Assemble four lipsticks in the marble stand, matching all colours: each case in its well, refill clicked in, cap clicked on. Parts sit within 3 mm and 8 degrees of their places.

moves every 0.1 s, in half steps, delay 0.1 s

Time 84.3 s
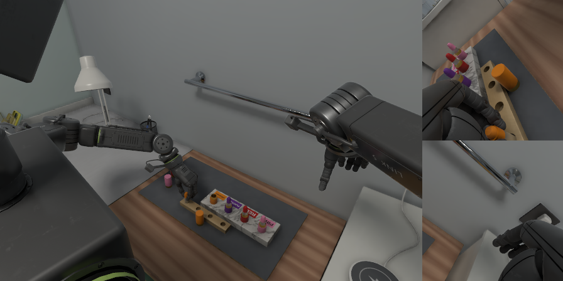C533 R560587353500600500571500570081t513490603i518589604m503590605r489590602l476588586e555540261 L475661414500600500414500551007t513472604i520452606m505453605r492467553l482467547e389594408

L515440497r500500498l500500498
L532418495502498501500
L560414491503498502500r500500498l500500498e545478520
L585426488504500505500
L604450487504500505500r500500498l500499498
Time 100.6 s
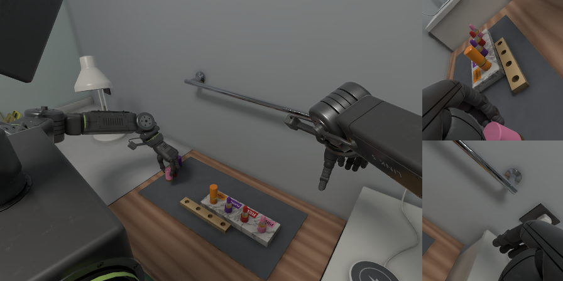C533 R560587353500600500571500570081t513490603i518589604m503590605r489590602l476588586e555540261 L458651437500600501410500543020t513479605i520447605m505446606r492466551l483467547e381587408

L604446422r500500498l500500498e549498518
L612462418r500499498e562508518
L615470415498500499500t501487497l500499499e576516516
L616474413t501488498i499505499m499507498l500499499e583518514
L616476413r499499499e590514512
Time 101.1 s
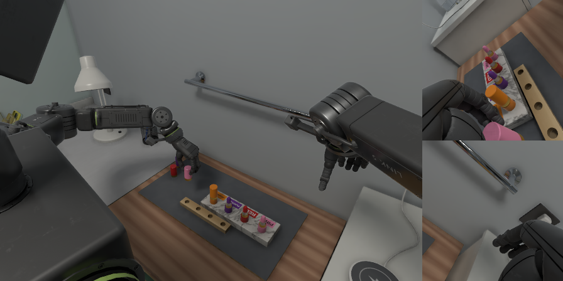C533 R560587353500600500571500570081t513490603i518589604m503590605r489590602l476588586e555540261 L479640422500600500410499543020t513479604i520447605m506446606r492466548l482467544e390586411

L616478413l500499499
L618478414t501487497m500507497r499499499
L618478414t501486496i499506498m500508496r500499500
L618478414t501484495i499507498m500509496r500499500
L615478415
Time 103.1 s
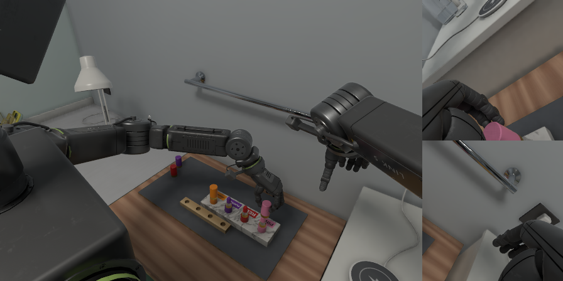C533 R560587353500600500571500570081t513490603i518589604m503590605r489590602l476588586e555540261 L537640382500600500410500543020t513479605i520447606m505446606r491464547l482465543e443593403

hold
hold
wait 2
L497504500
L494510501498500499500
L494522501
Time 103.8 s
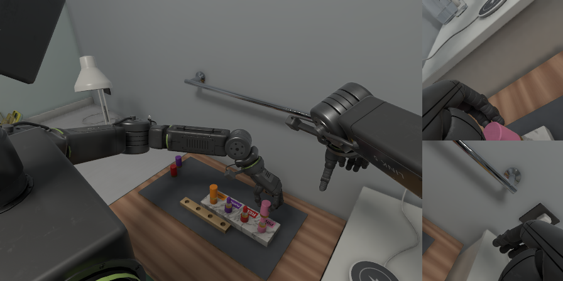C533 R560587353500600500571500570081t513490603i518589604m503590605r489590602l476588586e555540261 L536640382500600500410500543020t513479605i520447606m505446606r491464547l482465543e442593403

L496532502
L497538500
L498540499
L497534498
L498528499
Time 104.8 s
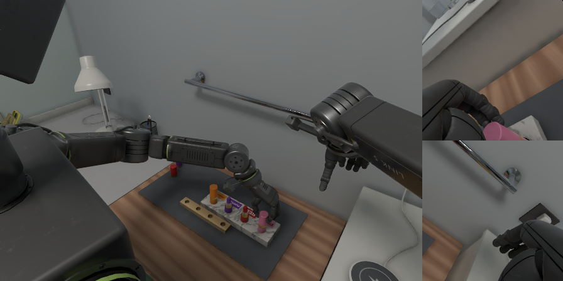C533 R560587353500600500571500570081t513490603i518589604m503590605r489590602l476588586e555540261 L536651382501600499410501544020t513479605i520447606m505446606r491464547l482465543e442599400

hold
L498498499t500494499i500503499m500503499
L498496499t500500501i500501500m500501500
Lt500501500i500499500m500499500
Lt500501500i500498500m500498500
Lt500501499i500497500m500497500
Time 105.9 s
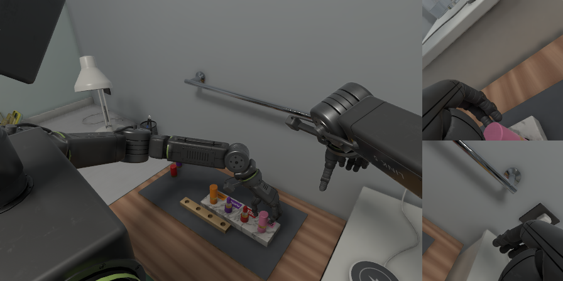C533 R560587353500600500571500570081t513490603i518589604m503590605r489590602l476588586e555540261 L536651382501600499410501543037t513486605i520437606m505437606r492465549l482465545e442599400

Lr500500503
L496490499r500500502l500500502
L496476499r500500502
L492448504
L485418513500498500500l501500501
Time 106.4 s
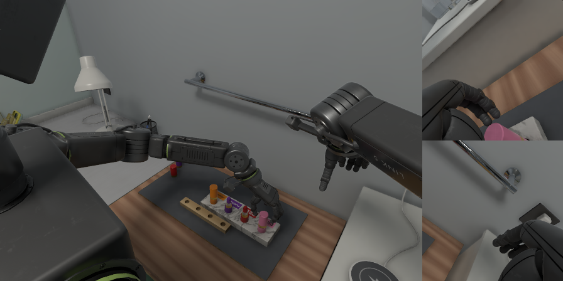C533 R560587353500600500571500570081t513490603i518589604m503590605r489590602l476588586e555540261 L536649382501600499410501543039t513486604i520435605m505434605r492466555l482467549e441597401

L464408530500496500500e467456535
L441418553500496500500e444456543
L418446573500494500500
L405476586
L400500592500494500500
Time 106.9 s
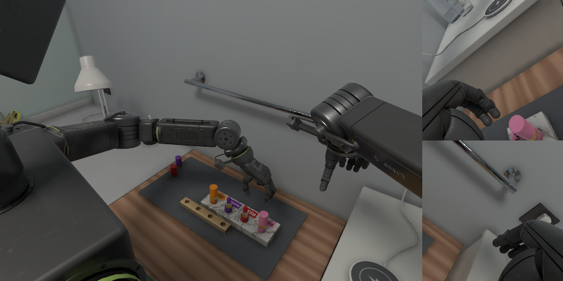C533 R560587353500600500571500570081t513490603i518589604m503590605r489590602l476588586e555540261 L528634390501600500409501541039t513486604i520435605m505434605r492466555l482467550e433591408

L397518593499494502500
L397524593500494503500
L397526593500494503500
L400526592502494501500
L400528592500494500500e423494501
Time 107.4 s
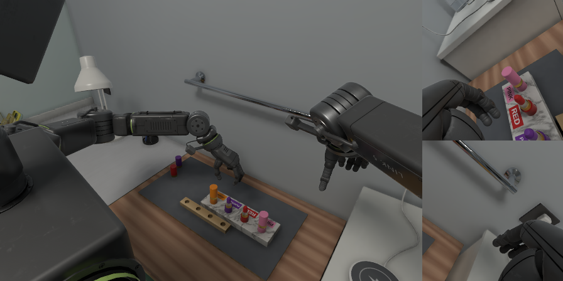C533 R560587353500600500571500570081t513490603i518589604m503590605r489590602l476588586e555540261 L507637409501600500407501537039t513486604i520435605m505434605r492466555l482467550e413591412

L400526592500494500500e427488499
L399526591500494500500
L397526593502492501500
L399526591
L400526592502494501500
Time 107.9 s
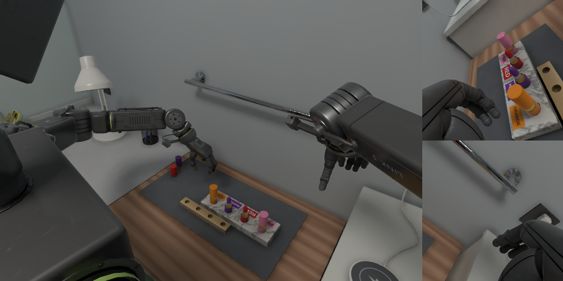C533 R560587353500600500571500570081t513490603i518589604m503590605r489590602l476588586e555540261 L487643428501600500406501533039t513486604i520435605m505434605r492466555l482467550e397589412

L401526591502494501500
L401528591500492500500
L404532587
L417532574502494501500
L438532553
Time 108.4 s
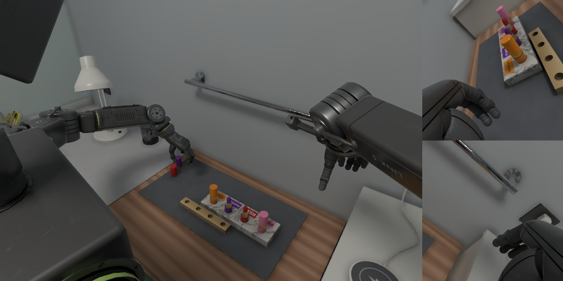C533 R560587353500600500571500570081t513490603i518589604m503590605r489590602l476588586e555540261 L466649448501600500404501529039t513486604i520435605m505434605r492466555l482467550e390589410

L463524532
L482514514
hold
hold
hold
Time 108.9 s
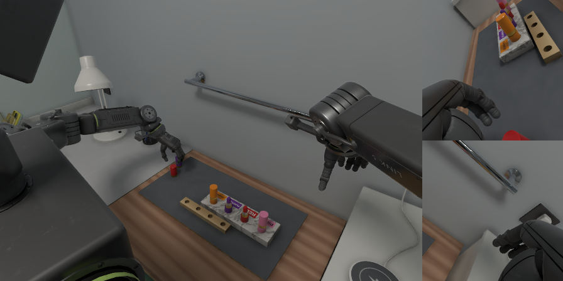C533 R560587353500600500571500570081t513490603i518589604m503590605r489590602l476588586e555540261 L458654455500600500404500527039t513486604i520435605m505434605r492466555l482467550e390591409

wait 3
L502498497
hold
hold
L501498496
hold
hold
L497512498
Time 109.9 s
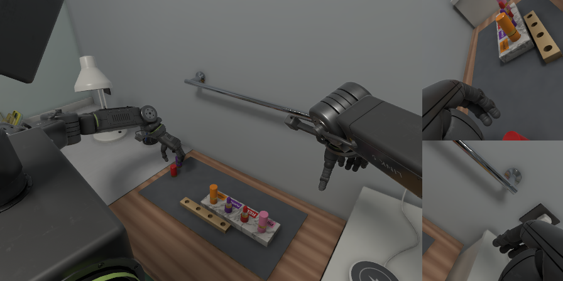C533 R560587353500600500571500570081t513490603i518589604m503590605r489590602l476588586e555540261 L459654455500600500404500527039t513486604i520435605m505434605r492466555l482467550e390591409

L497528498
L497540498e518514499
L498542499t500498500i500502500m500503500e521514499
L498536499t500496500i500505500m500505500
L500526497m500505500
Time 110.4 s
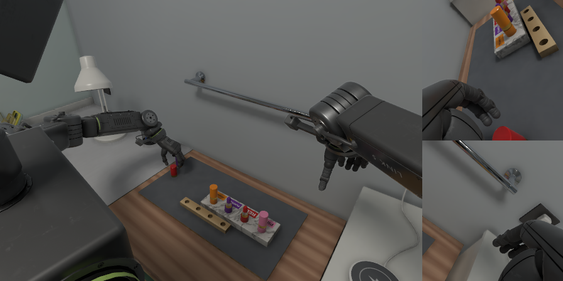C533 R560587353500600500571500570081t513490603i518589604m503590605r489590602l476588586e555540261 L458659455500600500404500527038t513486604i520435605m505435605r492466555l482467550e392593409

L500514497t500496500i500504500m500505500
L500506497500500500500i500504500m500505500
Lt500497500i500504500m500505500
Lt500497500i500504500m500505500
Li500504500m500505500
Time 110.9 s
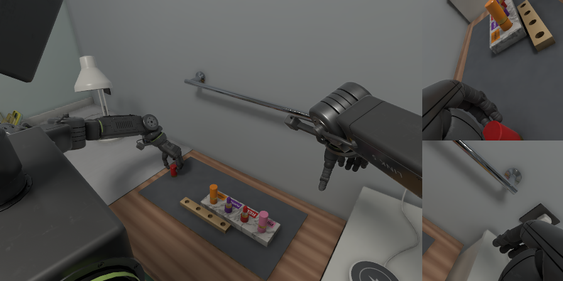C533 R560587353500600500571500570081t513490603i518589604m503590605r489590602l476588586e555540261 L458663455500600500404500527026t513481604i520442605m505443605r492466555l482467550e394594409

Lt500502501i500504501m500501500
Li500504500
Li500505500m500499500
L500488497
L501472496t500492498i499502499m500503499
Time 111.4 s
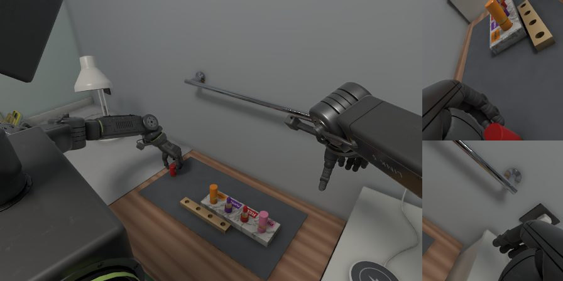C533 R560587353500600500571500570081t513490603i518589604m503590605r489590602l476588586e555540261 L458663455500600500404500527024t513483605i520447605m505445605r492466555l482467550e394594409

L512448484t501489498i499502499m500504499r500500498l500500498
L531424466
L554414443i499505499m500504499r500500497
L575420424t500491498i499506498m500505498l501500498
L587436411t500489498i499507498m500506498r500500498
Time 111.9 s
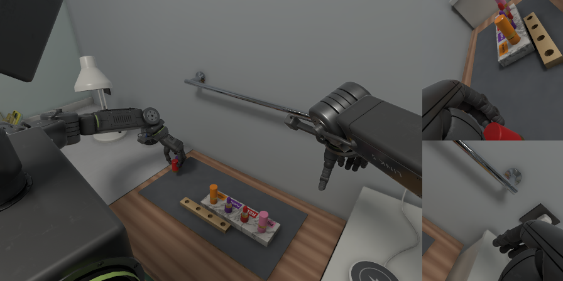C533 R560587353500600500571500570081t513490603i518589604m503590605r489590602l476588586e555540261 L463652451500600500404500527021t513480604i520447606m505446605r492466553l482467548e390590410

L598452404t501488497m500506497r500500498l501500498e523490510
L601462399t501486497i499507498m500507498r500500498l500500498e537496511
L603466397t502484496i499508498m499507497r500500498e547500511
L601466396r500500498l500500498e554504509
L601466396r500499498l500499498e565506508
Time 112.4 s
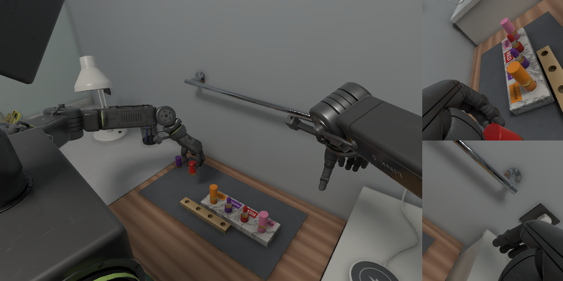C533 R560587353500600500571500570081t513490603i518589604m503590605r489590602l476588586e555540261 L482642432499600500404499527019t513480604i520449605m505446605r492466550l482467545e393588411

L603468397t501487497i498506498e573506507
L601468399t501489498i498505498m500505498r500499499
L601470399i499505498r500499499l500499499
L603472397
L600482398
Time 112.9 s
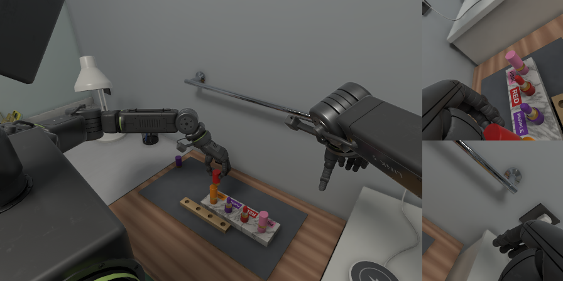C533 R560587353500600500571500570081t513490603i518589604m503590605r489590602l476588586e555540261 L504636411500600500404500527020t513480605i520448605m505447605r492465548l482466543e408589413

L597498401
L581516416
L554532443t501487497i499506498r499499499
L527534468t501486496m500506498
Lt501484496i498507498m500507498
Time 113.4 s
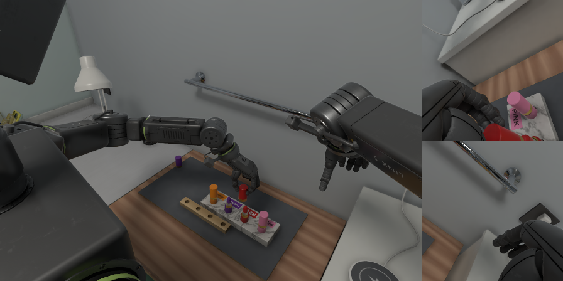C533 R560587353500600500571500570081t513490603i518589604m503590605r489590602l476588586e555540261 L522637393500600500404500527020t513480605i520449605m505447605r492464547l482465543e427592409

L501510496t500489497i499505498m500505498
Le504494501
hold
Li499505499
hold
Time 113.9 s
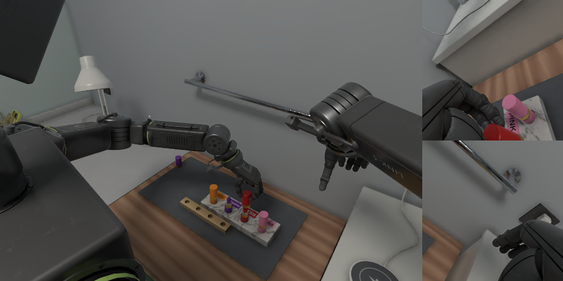C533 R560587353500600500571500570081t513490603i518589604m503590605r489590602l476588586e555540261 L524640392500600500404500527020t512480604i520449605m505447605r491464547l482465543e428593409

hold
L497506498506500499500
L495514496510500497500
L495524496
L497530498506500499500
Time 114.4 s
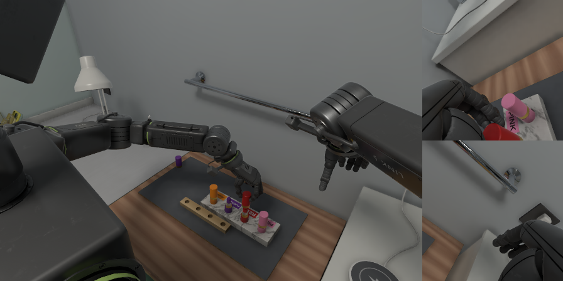C533 R560587353500600500571500570081t513490603i518589604m503590605r489590602l476588586e555540261 L524641392500600502404500527020t512480604i520448605m505446605r491464547l482465543e428593409

L498534499
L498536499
L497534498
L497528498
L498522499
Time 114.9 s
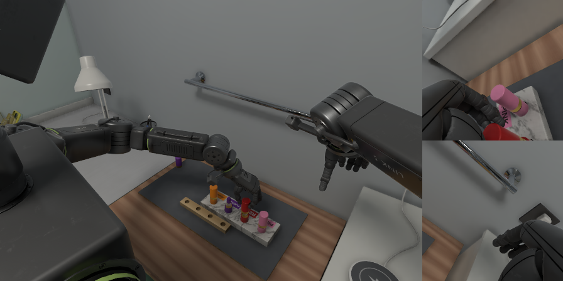C533 R560587353500600500571500570081t513490603i518589604m503590605r489590602l476588586e555540261 L524648392500600505404499527020t512480604i520448605m505446605r491464547l482465543e428596407

L498516499
L498510499
hold
hold
hold
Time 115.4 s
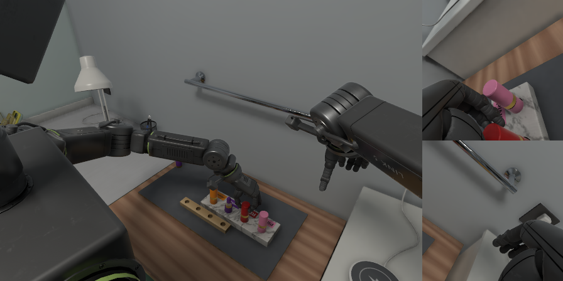C533 R560587353500600500571500570081t513490603i518589604m503590605r489590602l476588586e555540261 L524651391501600505404499527020t512480604i520449605m505447605r491464547l482465543e428598406

L498498499t501495499i499503499m500503499
L498496499t501500500i500500501m500501500
Lt500501500i500499500m500499500
Lt500501500i500498500m500498500
Lt500501500i500498499m500497500
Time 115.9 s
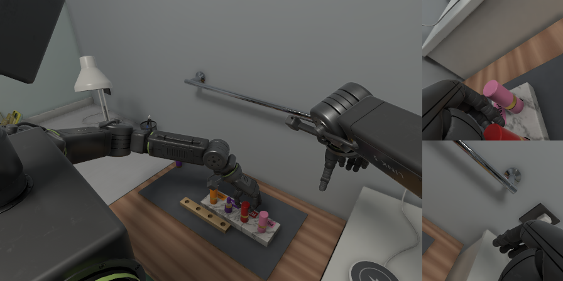C533 R560587353500600500571500570081t513490603i518589604m503590605r489590602l476588586e555540261 L524651391501600505404499527023t513482605i520447606m505446605r491464547l482465543e428598407

Lt500502500i500497500m500497500
Lt500507500i500489500m500491500r500501503l500500502
Lt500505500i500489500l500501503
Lt500502500m500494500r500502506l501502505
L497498500r500500504l500501503
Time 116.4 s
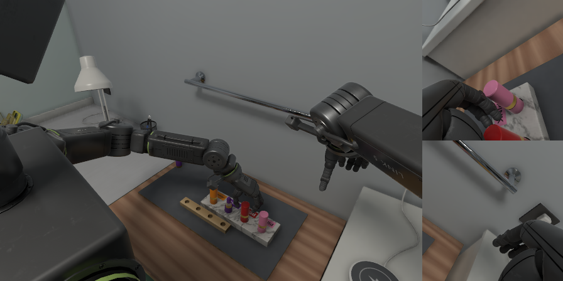C533 R560587353500600500571500570081t513490603i518589604m503590605r489590602l476588586e555540261 L524651391501600505404499527038t512487605i520436606m505437605r491465550l482466545e428598407

Lr500500503l500500503
Lr500500502l500500502
L497500500
Ll501500501
Lr500500501l501500501
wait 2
L496482499r500501501
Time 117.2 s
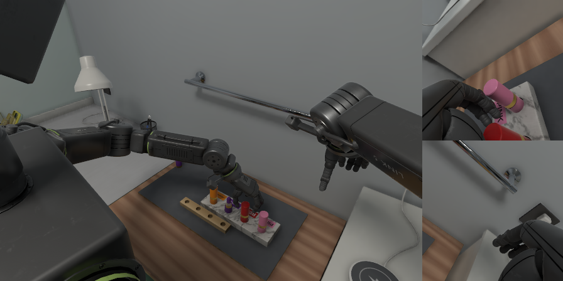C533 R560587353500600500571500570081t513490603i518589604m503590605r489590602l476588586e555540261 L523651392501600505404499527039t512486605i520435605m505435605r491466555l482467550e428598407

L493464502500498500500
L481440521500496500500
L465430541498492499500
L443440570498488499500
L426462589497486500500
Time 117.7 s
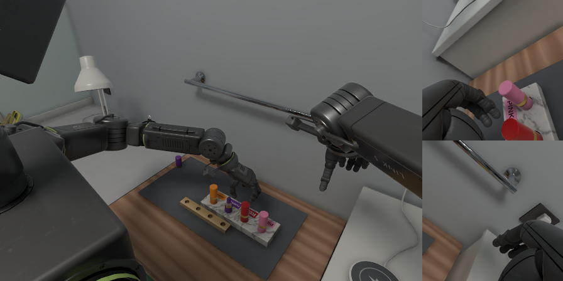C533 R560587353500600500571500570081t513490603i518589604m503590605r489590602l476588586e555540261 L520642396501600505403500524039t512486605i520435605m505435605r491467556l482467550e425594409

L417488600497484500500e420476519
L415504606497484500500
L415514606499482502500
L415518606499482502500
L415518606500482500500
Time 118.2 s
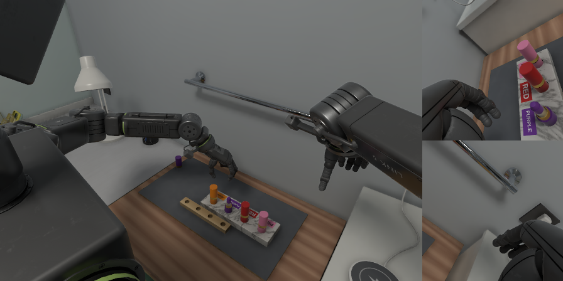C533 R560587353500600500571500570081t513490603i518589604m503590605r489590602l476588586e555540261 L504640417500600503401500513039t512486605i520435605m505435605r491467556l482467550e409590412

L414518608500484500500
L412520606500484500500
L412520606500482500500
L413520605497482500500
L415518606497482500500e475492496
